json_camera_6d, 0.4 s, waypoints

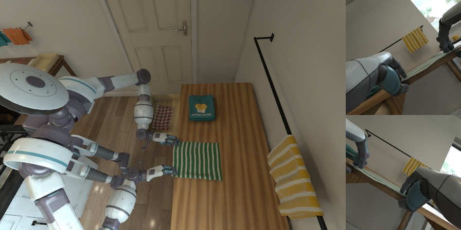R -1 378 1097, 85 28 45, 53 -51 -68, 19, tips 22 39 152, 30 78 154, 6 79 154. L 17 214 1213, 84 43 33, -51 40 76, 20, tips 21 -38 153, 30 -78 155, 6 -79 155. Base. Camera 1886, -12 -58 -81
{"right": {"position": [-0.001, 0.378, 1.097], "rotation": [-0.043, -0.814, 0.579, 0.529, -0.510, -0.678], "gripper": 0.019, "thumb": [0.022, 0.039, 0.152], "index": [0.030, 0.078, 0.154], "middle": [0.006, 0.079, 0.154]}, "left": {"position": [0.017, 0.214, 1.213], "rotation": [-0.196, 0.808, -0.556, -0.511, 0.400, 0.761], "gripper": 0.020, "thumb": [0.021, -0.038, 0.153], "index": [0.030, -0.078, 0.155], "middle": [0.006, -0.079, 0.155]}, "base": [0.000, 0.000, 0.000]}

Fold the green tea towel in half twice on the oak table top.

{"right": {"position": [-0.001, 0.378, 1.098], "rotation": [-0.043, -0.811, 0.583, 0.483, -0.528, -0.698], "gripper": 0.020, "thumb": [0.022, 0.038, 0.153], "index": [0.030, 0.078, 0.154], "middle": [0.006, 0.076, 0.154]}, "left": {"position": [0.015, 0.215, 1.215], "rotation": [-0.196, 0.807, -0.557, -0.467, 0.423, 0.777], "gripper": 0.010, "thumb": [0.022, -0.047, 0.151], "index": [0.030, -0.072, 0.153], "middle": [0.005, -0.075, 0.154]}, "base": [-0.001, -0.001, 0.000]}
